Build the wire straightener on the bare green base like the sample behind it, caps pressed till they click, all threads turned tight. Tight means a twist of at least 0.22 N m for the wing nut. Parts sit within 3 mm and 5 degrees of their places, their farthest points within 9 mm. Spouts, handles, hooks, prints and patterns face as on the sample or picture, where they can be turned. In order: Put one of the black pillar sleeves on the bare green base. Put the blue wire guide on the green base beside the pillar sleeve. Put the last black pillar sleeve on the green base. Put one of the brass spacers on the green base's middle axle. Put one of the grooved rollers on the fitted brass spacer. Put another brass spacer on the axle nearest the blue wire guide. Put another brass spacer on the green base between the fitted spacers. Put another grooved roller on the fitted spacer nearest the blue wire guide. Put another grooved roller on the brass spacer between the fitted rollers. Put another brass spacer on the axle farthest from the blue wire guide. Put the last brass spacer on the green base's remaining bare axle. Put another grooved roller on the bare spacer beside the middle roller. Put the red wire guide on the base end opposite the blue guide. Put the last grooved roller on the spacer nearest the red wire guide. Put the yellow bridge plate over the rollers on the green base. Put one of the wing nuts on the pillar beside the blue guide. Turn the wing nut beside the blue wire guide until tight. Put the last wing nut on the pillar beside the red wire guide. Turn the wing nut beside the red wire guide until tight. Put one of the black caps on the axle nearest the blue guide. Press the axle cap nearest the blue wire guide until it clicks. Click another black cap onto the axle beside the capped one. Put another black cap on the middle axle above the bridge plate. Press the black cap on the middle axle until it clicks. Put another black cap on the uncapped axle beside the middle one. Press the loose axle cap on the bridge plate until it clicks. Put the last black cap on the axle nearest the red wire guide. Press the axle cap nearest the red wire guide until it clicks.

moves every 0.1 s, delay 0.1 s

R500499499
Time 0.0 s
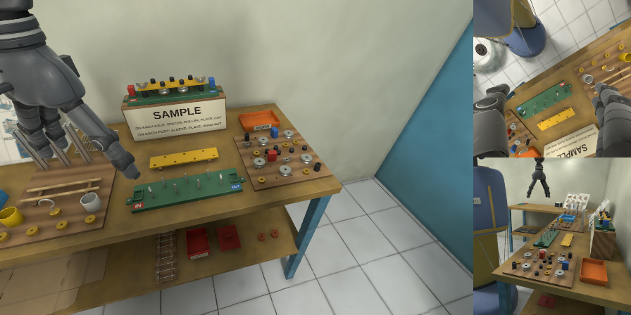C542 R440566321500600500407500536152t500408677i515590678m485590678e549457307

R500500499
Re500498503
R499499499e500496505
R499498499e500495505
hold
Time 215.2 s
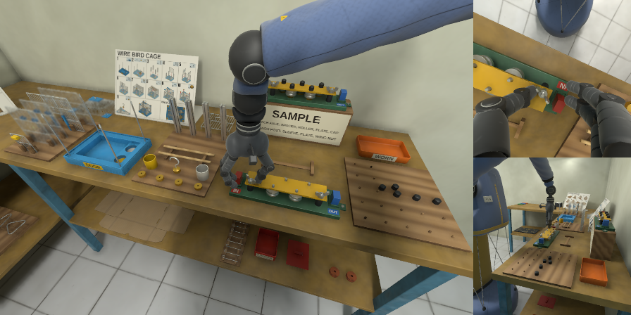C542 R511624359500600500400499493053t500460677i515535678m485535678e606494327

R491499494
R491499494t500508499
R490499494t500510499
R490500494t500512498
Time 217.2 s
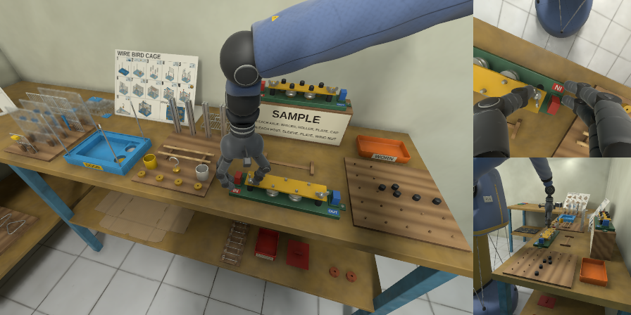C542 R511624358500600500400500493045t500458677i515525678m485525678e605494328

R508496501t500514497i500495498m500495498
R507488501t500525494i500487495m500487495e507492493
R511481500t500500501i500500501m500500501e511487488
R525481498500501500500t500499502i500500502m500500502e524489482
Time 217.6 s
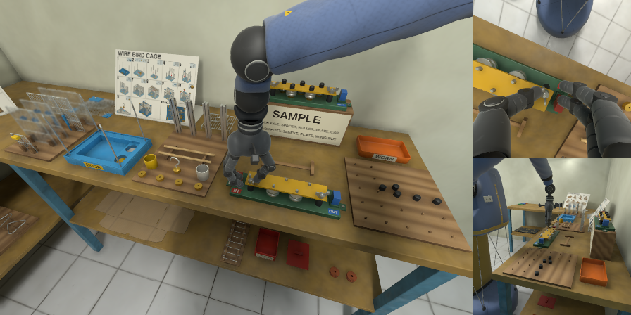C542 R516619358500600500400500494028t500471675i515521677m485521677e609491324

R541485497t500498503e536493477
R553491497500502500500t500508501e545497474
R558495497500502499500t500508498i500493498m500492498e546501473
R559498497500502499500t500501500i500499500m500499500e546503471
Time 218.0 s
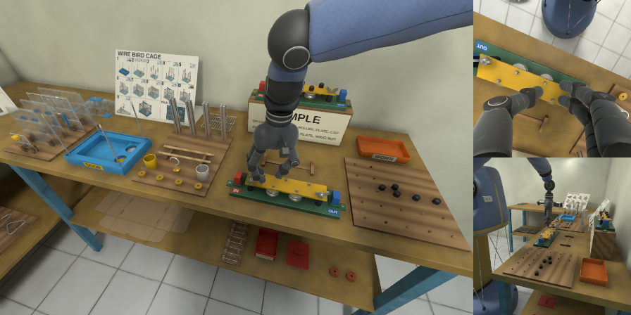C542 R539616357499600500400499496021t500476675i515520677m485519677e627489313

R558498498500502499500t500504499i500497499m500498499e544503469
R558499497500503499500t500513496i500492497m500493497e542503468
R558499497t500501501i500502501m500503501e541505467
R559499497500502499500t500497502e539505466
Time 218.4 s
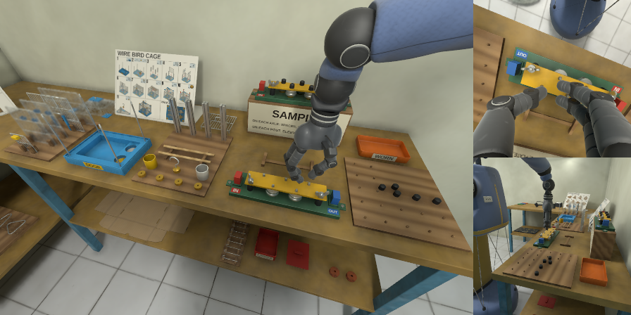C542 R561616356499600500400499499010t500483674i515516676m485516676e645490299

R559499497500502499500e536506466
R558498497500503499500e534506465
R558498497e532508465
R559498498500502499500e529508466
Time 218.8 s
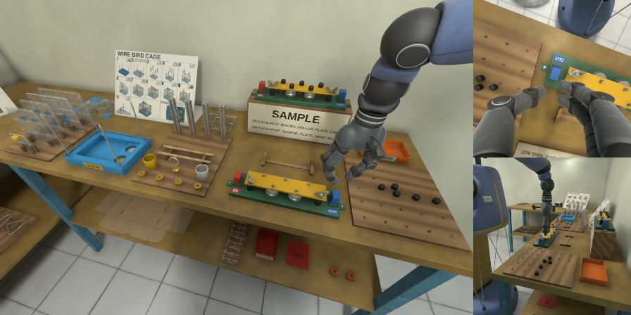C542 R590616355499600500400499503022t500477677i515521678m485522678e660492284

R559498498500502499500e527508466
R559499497500503499500e525509467
R559499497e523509468
R558498497500502499500e520509470
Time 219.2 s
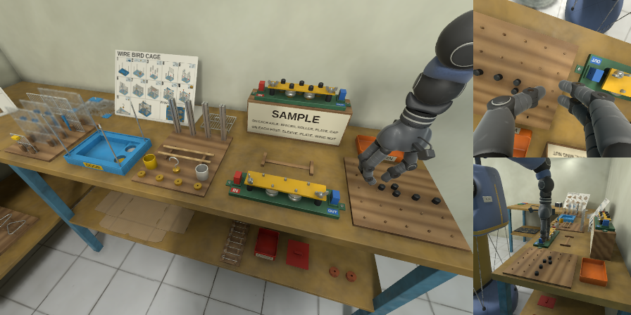C542 R613616354499600500400499506022t500477677i515521678m485522678e671496269

R558499498500502498500e519510472
R558503497500503498500e517512475
R554508498e515513479
R543517498500502499500e513515486
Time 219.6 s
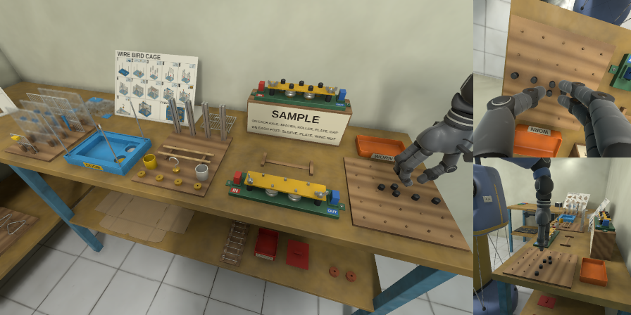C542 R640618353499600500400499509022t500477677i515521678m485522678e679500257

R528522498
R512522499
R502516500
R499509500
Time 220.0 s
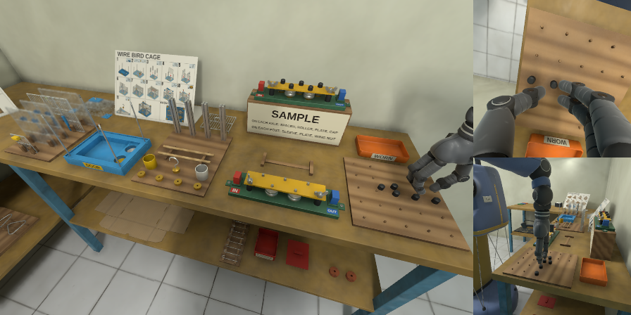C542 R645627352500600499401500510022t500477677i515521678m485522678e681506257

R498503499
hold
hold
hold
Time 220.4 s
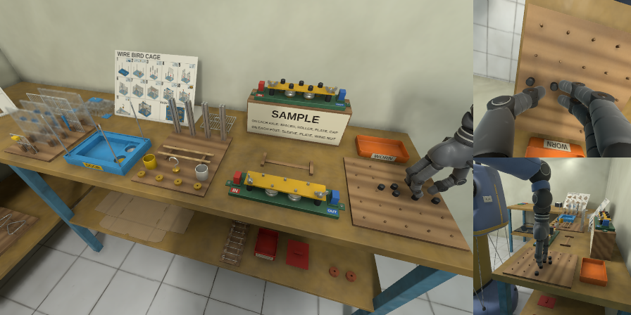C542 R645628352500600499401500510022t500477677i515521678m485522678e682506257

hold
R498505501
R498512501
R498515500
R498514499e502507503
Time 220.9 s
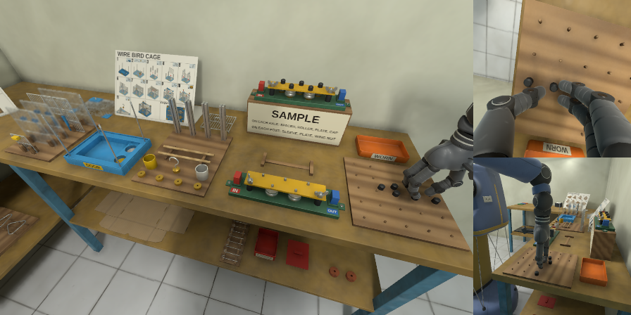C542 R645634353500600499401500510022t500477677i515521678m485522678e682509258

R498508499
hold
hold
hold
Rt500504500i500496500m500495500
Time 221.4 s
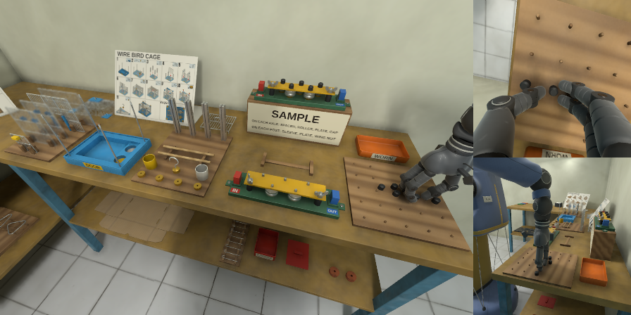C542 R645635353500600499401500510022t500477677i515521678m485522678e682509259

Rt500505500i500495500
Rt500505500i500495500m500494500
Rt500505500i500495500m500494500
Rt500505500i500495500m500494500
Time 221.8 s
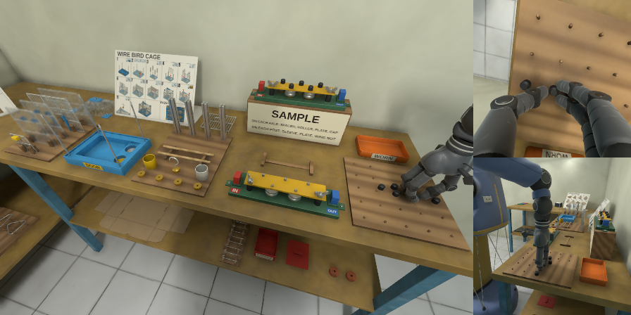C542 R645635353500600499401500510011t500482677i515516678m485516678e682509259

Rt500505500i500495500m500494500
Rt500500499i500499500m500494500
Rt500503499i500497499m500498499
Rt500506498i500495498m500497498
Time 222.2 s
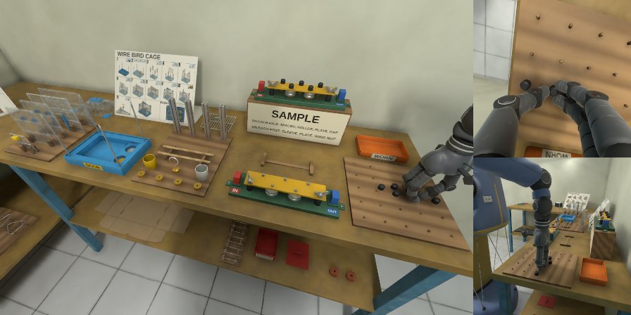C542 R645635353500600499401500510007t500483677i515514679m485511679e682509259

Rt500506498i500496498m500499498
R499497499m500497498
R499488499t500505498
R498478500
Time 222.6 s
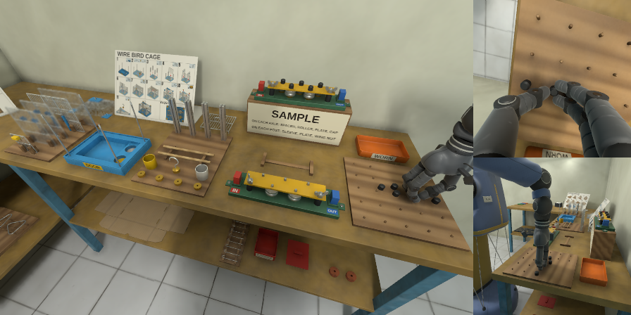C542 R645634352500600499401500510006t500485677i515514678m485512678e682508258

R493466500501501500500
R485459500e493481496
R471459501500501500500i500495498
R457465503499501500500t500506498m500496499
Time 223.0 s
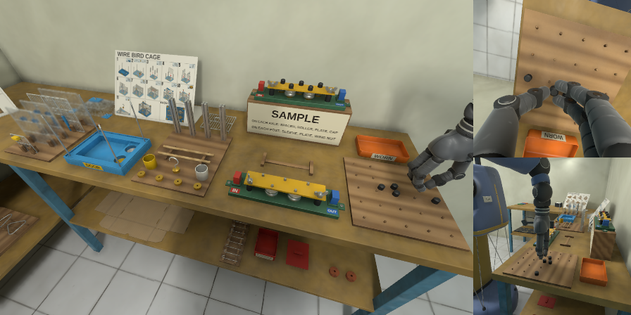C542 R639618353500600501401500511005t500485677i515514678m485512678e679501257

R447477504499502500500i500494498e483485522
R442489504499502500500e482488527
R440496503e482492530
R440498503500502500500e482495531
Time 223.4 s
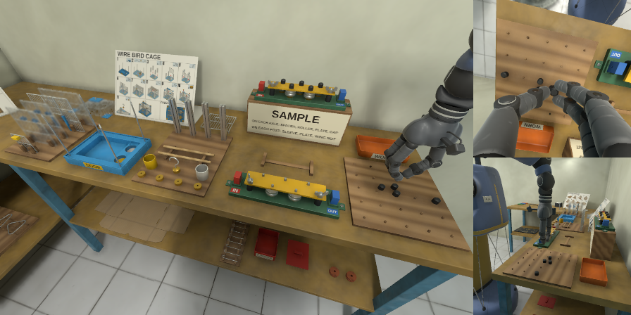C542 R613612355501600500401501514005t500485677i515514678m485511678e671494268

R440499503e480496532
R439500503500502501500e478496533
R439499503e476496533
R440499503500501501500e475497533
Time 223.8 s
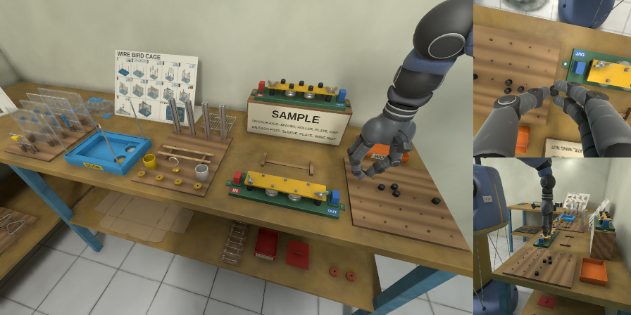C542 R587612357501600500401501517005t500485677i515514678m485511678e660491282

R441501503500502501500e473499534
R442503503e472501534
R450508502500501501500e474505532
R462513502500501501500
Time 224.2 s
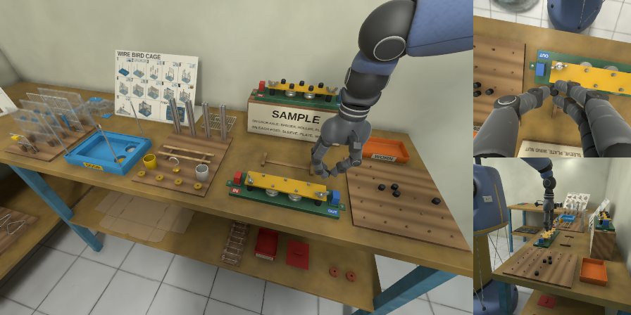C542 R567614358501600500402501519005t500485677i515514678m485511678e647490297

R478516501
R492516500
R499511499
R500504499
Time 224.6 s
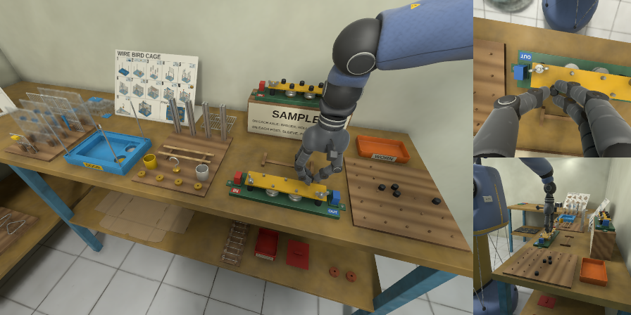C542 R562621359500600500402500519005t500485677i515514678m485511678e645494302

hold
hold
hold
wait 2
R498501499
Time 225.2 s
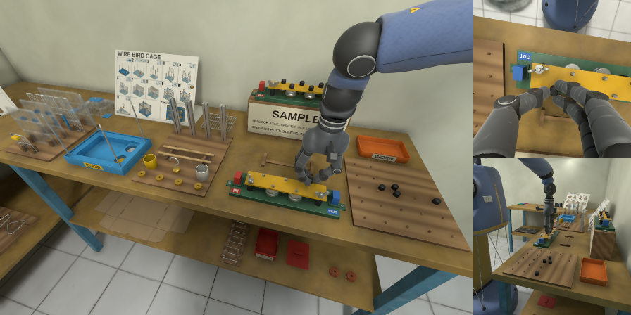C542 R562621359500600500402500519005t500485677i515514678m485511678e645494302

R498502499
R499503500
R499504500
R499504499
